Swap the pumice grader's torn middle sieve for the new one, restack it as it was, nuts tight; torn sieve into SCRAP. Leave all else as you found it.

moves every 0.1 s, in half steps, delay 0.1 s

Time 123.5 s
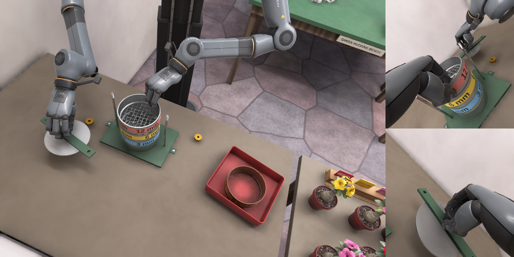C555 R430686364497594467493467406021t517530623i525565625m506570624r486561621e412630488 L495672393481596479564528571000t517466623i524451624m506453623r487448620e604631450

hold
hold
hold
hold
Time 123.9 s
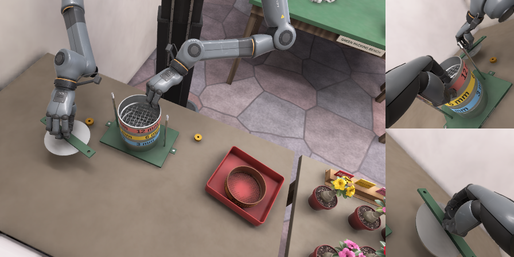C555 R430686364497594467493467406021t517530623i525565625m506570624r486561621e412630488 L495673393480595478564530571000t517466623i524451624m506453623r487448620e605632451

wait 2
L501500502
hold
Lt507462480i498523487m500506497
Rt504533485m500484493
Lt505471488i499518491m500505498r500504498
Lt501489497i499506498m500502499r500501499
Lt500501500i500499500m500499500r500499500
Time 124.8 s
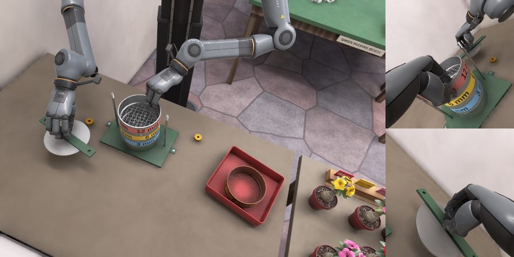C555 R430686364497594467493467406021t516530623i525565625m506570624r486561621e412630488 L495673393480595478564530571000t517466623i524451624m506452623r487448620e605632451

Lt500501500i500499500r500499500
Lt500501499i500499499m500498499r500498500
Lt500500499i500495501m500497500r500497500
Lt500503499i501492499m500492500r499493500
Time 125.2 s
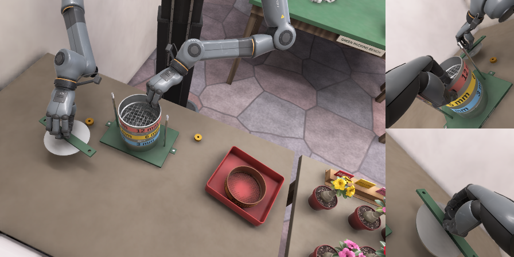C555 R430686364497594467493467406021t516530623i525565625m506570624r486561621e412630488 L495673393480595477564530571003t517470623i524450625m506451622r487447620e605632451

Lt500508500i502481499m500485501r499491500
Lt500515500i502477497m500484501r499486501
Lt500516501i502478500m500483502r498483501
Rt507534485 Lt500515501i502483501m500480501r498481501
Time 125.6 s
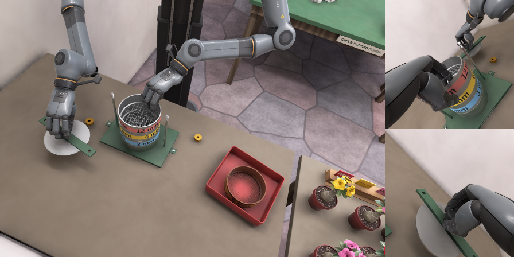C555 R430686364497594467493467406021t516530623i525565625m506570624r486561621e412630488 L495673393480595477564530571031t517480623i526430623m506435623r486434621e605632451

Lt500508500r499487500
Lt500502500r499492500
Li500499500
hold
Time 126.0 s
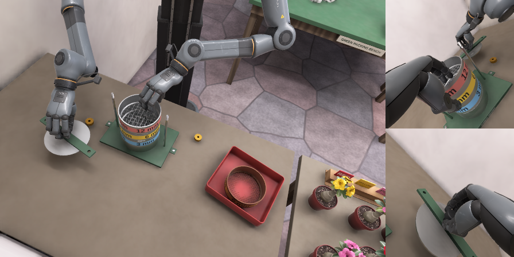C555 R430686364497594467493467406021t517530623i525565625m506569624r486561621e412630488 L495673393480595477564530571055t517490623i527418625m506418624r484418621e605632451

hold
R501494502
R501478502e486488498
R501458502e475476497 L501498502
R501426502e463462499 L501496502
R504402502e455452498 L501492502
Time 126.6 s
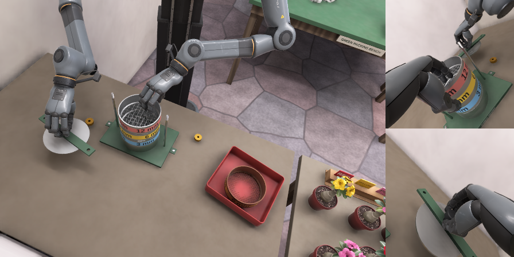C555 R430682364497594467493466406021t517530623i525565625m506569624r486561621e410628488 L495673393480595477564530571055t517490624i527418625m506418624r484417621e605632451

R517390505500498500500e455448495 L501480502
R532396511e464452493 L501464502
R558412518500496500500e478468492 L508440501502498499500
R581434522500492500500e494490489 L520428497503494498500
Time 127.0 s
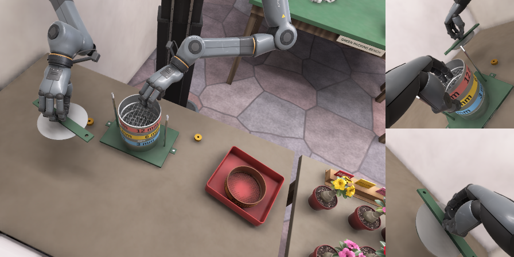C555 R433660365497594467494466406021t517530623i525565625m506569624r486561621e401617487 L495669393480595477564531570055t517490624i527418625m506418624r484417621e606631450

R598456527500490500500e506510485 L545460490509482495500
R605470529500490500500e513522482 L572504484513472494500
R605474529500492500500e519528475 L583528482515468493500
R605474529500492500500e524530469 L585534481515468493500
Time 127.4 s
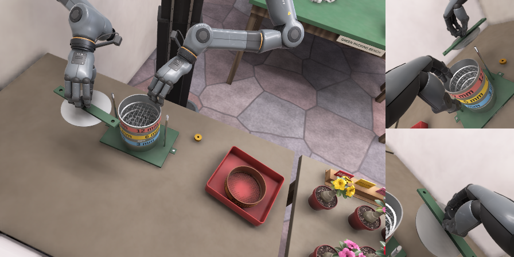C555 R453650371499594466500466406021t517530623i525565625m506569624r486561621e402619485 L504661391485597481555524580055t517490624i527418625m506418624r484417621e610627449

R605476529500490500500e528532465 L583536480515468493500
R602480529500490500500e533534461 L583538480514468492500
R595494527500490500500e538536465 L582540481514468492500
R586510524500492500500e539534475 L581544479515470493500
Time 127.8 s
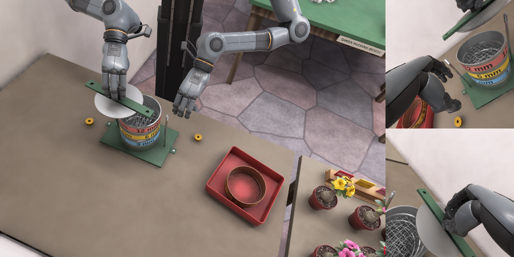C555 R476645378501594466506466406021t517530623i525565625m506569624r486561621e408626477 L524669387494599490535512593055t517490624i527418625m506418624r484417621e616626455

R551524516e525522490 L568560482512474493500
R518530506 L553578486509480495500
R500522503 L531590494505488496500e490516513
L513590497502494499500e483518508
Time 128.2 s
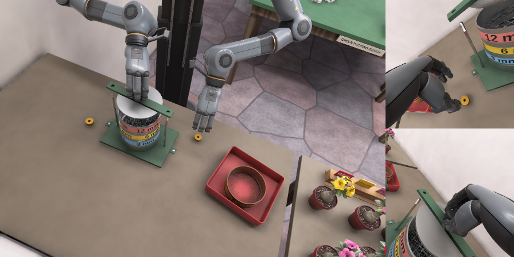C555 R488650381502594466509466406021t517530623i525565625m506569624r486561621e414631474 L539682384499600499516501599055t517490624i527418625m506418624r484417621e618626459

R498498501 L503572500
L501544502
Rt505533486i498475489m500484493 L500520503
hold
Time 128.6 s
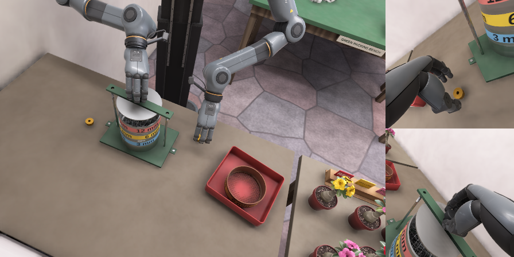C555 R488651381502594466509466406021t517530623i525565625m506569624r486561621e414632475 L541698383499600500513500599055t517490624i527418625m506418624r484417621e615630461

hold
hold
R498494501502496499500 L502508499t500494500i499506500m500505500r501506500
R497494500503494498500 L503518498t500488500i499511500m500511500r501511500
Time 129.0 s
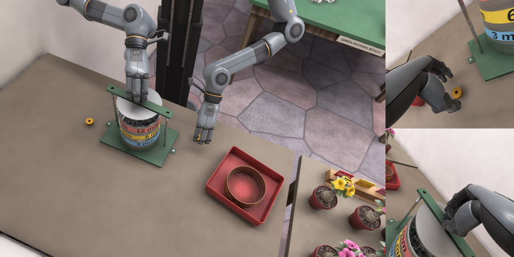C555 R488651381502594466509466406021t517530623i525565624m506569624r486561621e414632475 L541699384499600500513500599055t517490624i527418625m506418624r484417621e615630461

R497494500503494498500 L502528499502500499500t500488500i499512500m500512500r501512500
R497496500 L500532500t500489500i499512500m500512500r501512500
R498500501 L500526500t500490500i500505500m500510500r501506500
R500502500 L501518502t500492500i499505500m500505500r501506500
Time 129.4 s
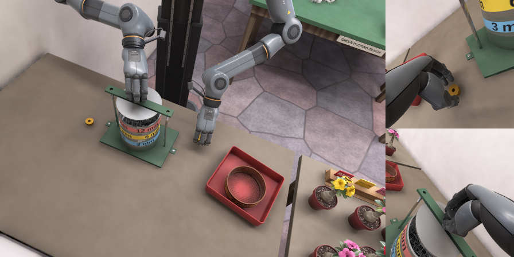C555 R488651381505595469513468406021t517530623i525564624m506569624r486561621e412630475 L541705383500600501513499599030t517477624i526430625m506430624r485430621e613632461

R501504502 L501510502t500501500i500501500m500499500r501506500
R501504502 Lt502487496i499509498m500503499
Lt503473489i499517494m500508496
Lt504465485i498521492m500511496
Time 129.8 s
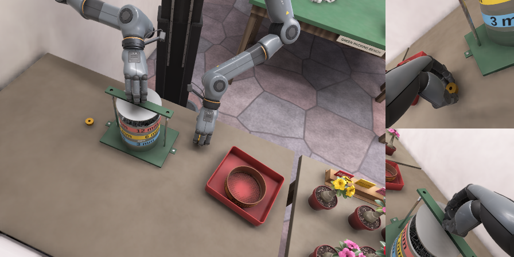C555 R487652381505595468512468406021t517530623i525564624m506569624r486561621e412630475 L541707383500600500513500599023t517473624i525434625m506434624r486438621e612632462

Lt504468486i498519492
Lt505468487i498521493m500513496r500502500
Lt505469488i498520493
Lt505471489i498519494m500512496
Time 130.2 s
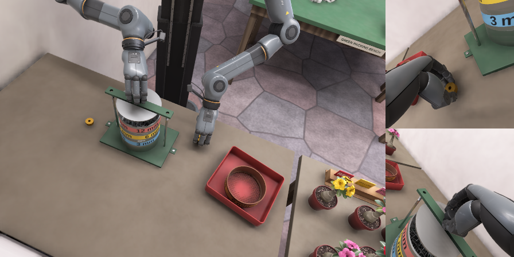C555 R487652381505595468512468406021t517530623i525564624m506569624r486561621e412630475 L541707383500600500513500599019t516471622i525435624m506434624r486439621e612632462

Lt504474490i499517494m500511496
Lt504478492i499514495m500510496
L501498502t503481494i499513496m500509497
L500494500t503483495i499512496m500508497
L500486500t503486496i499509497m500507498
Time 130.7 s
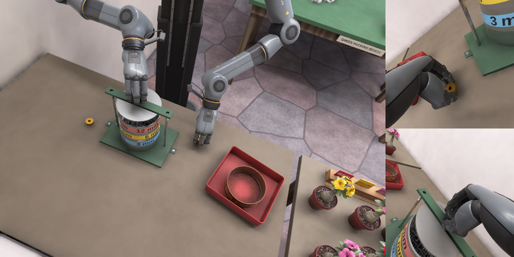C555 R487652381505595469512468406021t517530623i525564624m506569624r486561621e412630475 L541707383500600500513500599020t516472623i525436625m506434624r486440621e612632462

L500476500t502489497i499507498m500506498
L501472502e511488494
L500474500t502487497i499509498e511488494
L501486502t502484496i499510497m500506498e506494498
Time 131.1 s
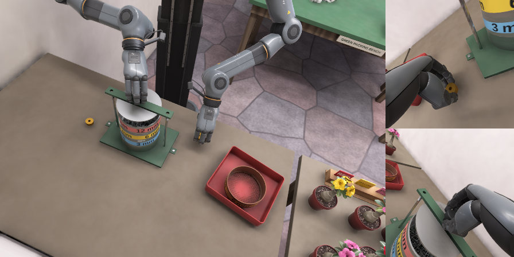C555 R487652381505595469512468406021t517530623i525564624m506569624r486561621e412630475 L541702383500600500513500599021t517473623i525436625m506434624r486440621e613631461

L500494500t502481495i499511497m500507498
Lt502479494i499512496
Lt503477492i499514495m500509497
L498498501t503478493
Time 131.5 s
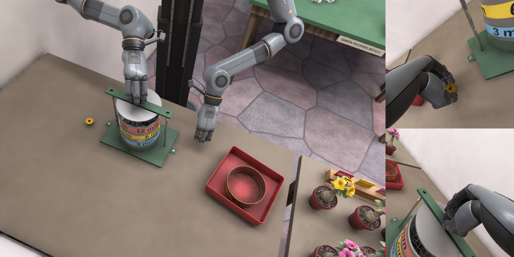C555 R488652381505595469512468406021t517530623i525564624m506569624r486561621e412630475 L541701383500600501513499599020t516472623i525436625m506434625r486440621e614630461

R500498503502500499500 L497488500500502500500t503479494i499513496
R500500500t507534486 L495476494500508500500t503480494m500508497
R500502500 L492454486497516500500t503481494i499512496
R500504500 L487436480500522500500t503482494i499511496
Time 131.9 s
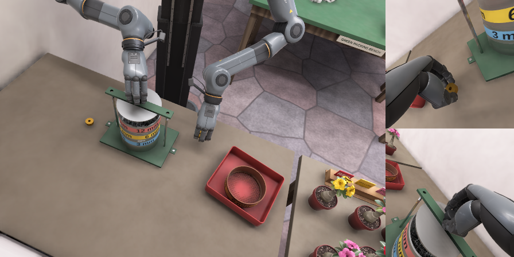C555 R487653381506595469512469406021t517529623i525564624m506569624r486561621e412630475 L541698382500600501516499599020t516472623i525436625m506434625r486440621e615629460

R500506503 L484428480500524500500t503483495i499510497m500507497
R500506503 L485432481500524500500t503484495e517460461
R501506502 L489448486500518500500t502483495e514466469
R501506502 L493468491500510500500
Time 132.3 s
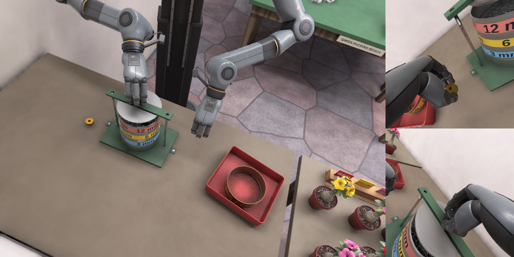C555 R487655381506595469512469406021t518529623i525564624m506568624r486561621e413630476 L538684378500600500533500595020t517472623i525436625m506435624r486440621e619622452

Rt505535485i498476490 L498484497t502481494i499512496m500508497
L500494500
R500494500500502500500
Lt503480494
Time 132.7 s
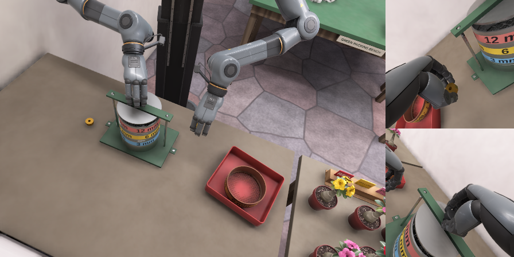C555 R487656381506595469512469406021t518529623i525564624m506568624r486561621e413630477 L537679376500600500537500593020t517472623i525436625m506435624r486440621e620619450

hold
R500498503
R500504503
R500512503
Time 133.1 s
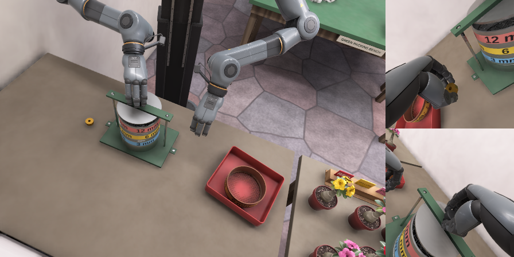C555 R488656381506595470512469406021t517529623i525564624m506568624r486561621e413631476 L537679376500600500537500593020t517472623i525436625m506435624r486440621e619619450

R501514502
R501514502
R501512502
R500508503
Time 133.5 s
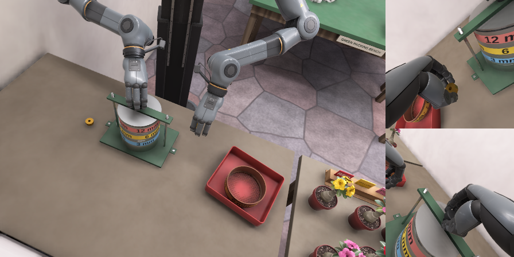C555 R488660381506595470512469406021t517529623i525564624m506568624r486561621e414631478 L537679376500600500537500593020t517472623i525436625m506435624r486440621e619619450

R500502503
hold
hold
hold
R500504500t503519494i499488496m500492497
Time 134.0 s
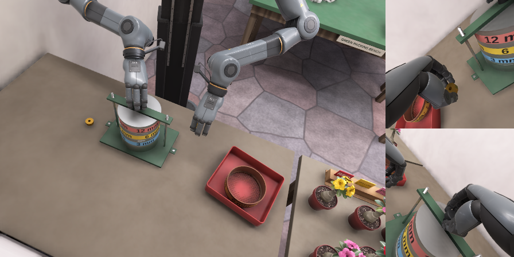C555 R488661381505595470512469406021t517529623i525564624m506568624r486561621e414631478 L537679376500600500537500593020t517472623i525436625m506435624r486440621e619619450

Rt501500500i500499500m500499500
R500502500t500499500i500501500m500501500r500501500
Rt500498500i500501500m500501500r500502500
Rt500499500i500502500m500502500r500503500
Rt500498500i500502500m500503500r500504500
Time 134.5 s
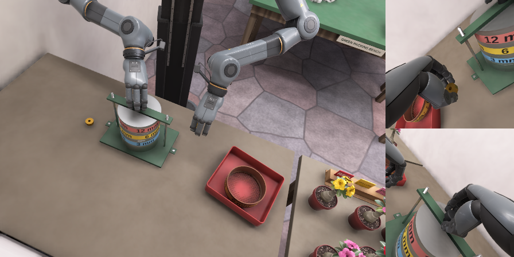C555 R488661381505595469512469406025t517526623i525566624m506570624r486563621e414632478 L537679376500600500537500593020t517472623i525436625m506435624r486440621e619619450

Rt500490500i501509500m500509500r499511500
Rt500486500i501514500m500514500r498517500
Rt500487500i501513500r499515500
Rm500505500r499510500
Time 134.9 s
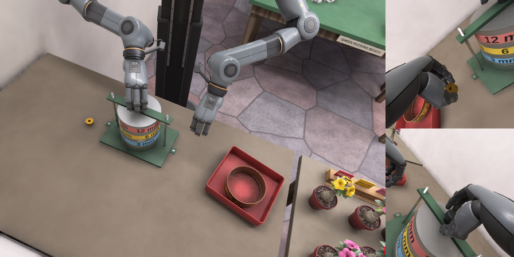C555 R488661381505595469512469406047t517516623i526577625m506581624r485576621e414632478 L537679376500600500537500593020t517472623i525436625m506435624r486440621e619619450

Rm500499500
hold
hold
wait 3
R500498500 L500490500t502481494
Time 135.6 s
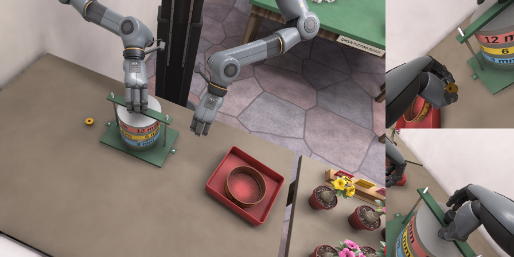C555 R488661381505595469512469406055t517511623i527582625m506582624r484583621e414632478 L537679376500600500537500593020t517472623i525436625m506435624r486440621e619619450

R500496500 L499474498
R498488501 L485452497500502500500
R498474501 L459432494500504500500
R487462503503500500500e482484487 L437424491500506500500t502487497i499508498m500507498
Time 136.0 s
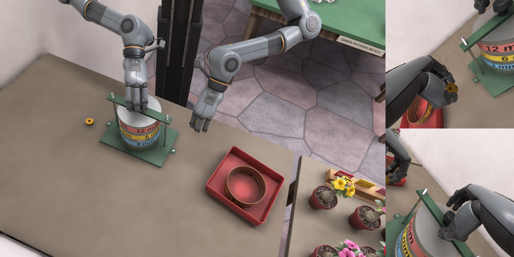C555 R488659381505595469512469406055t517511623i527582625m506582624r484583621e414631478 L534672376500600500538500593020t516472623i525436625m506435624r486440621e620618448

R467450506507502499500 L420430487500506500500t502485496i499510497m500507497
R440460512511502501500 L412436486502506499500t502483495i499511497m500508497e442492436
R417486518515504503500 L412438486500506500500t502480494i499512496e436486436
R405506522517506502500 L429458490500506500500t502484495i499510497m500507497
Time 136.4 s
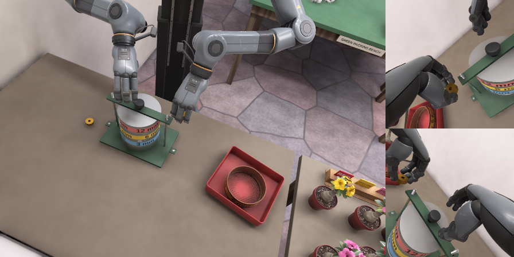C555 R478651383504597475511475404055t517511623i527582625m506582624r484583621e407625477 L517657372500600500542500591020t516472623i525436625m506435624r486440621e610616436

R404512520517506502500 L458492495t502488497i500508498m500506498
R405510519518506503500 L482508497
R407512521518506503500 L496506498t502487497
R411524520517504502500
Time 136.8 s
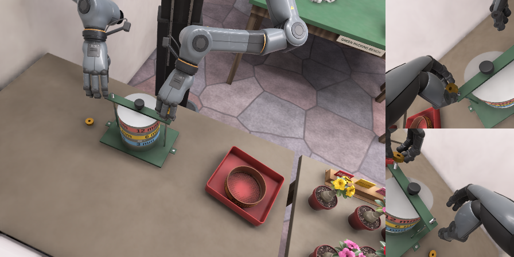C555 R456653387502599489506489401055t517511623i527582625m506582624r484583621e397612487 L508654371500600500544499590021t517473623i525436625m506435624r486440621e602616429

R417544515515504503500
R435566511512504503500
R459586507e507514509
R482596504503502500500
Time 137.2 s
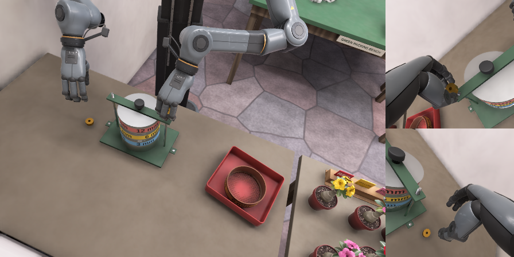C555 R439665391501600499504499400055t517511623i527582625m506582624r484583621e394604493 L508654371500600500544500590021t516473623i525436625m506435624r486440621e602616430

R496600501
R500600500
R500596500
R498580501
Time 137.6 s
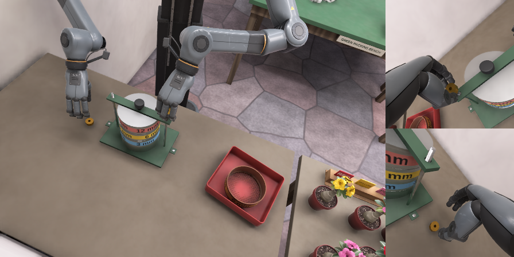C555 R438688391500600500504500400055t517511623i527582625m506582624r484583621e399614494 L508655371500600500543500590021t516473623i525436625m506435624r486440621e602616430

R500554500
R500528500
R500510500
hold
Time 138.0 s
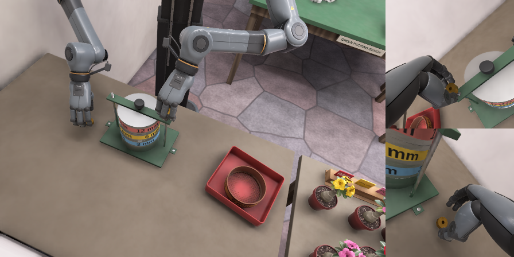C555 R438698391500600500504500400055t517511623i527582625m506582624r484583621e404621494 L508655371500600500543500590021t516473623i525436625m506435624r486440621e602616430

hold
R501510502t500504500i500497500m500498500r500497500 L500504500
R500522503t500510500i499492500m500492500r501492500 L501508502
R498530501t500513500i499488500m500488500r501488500 L501510502
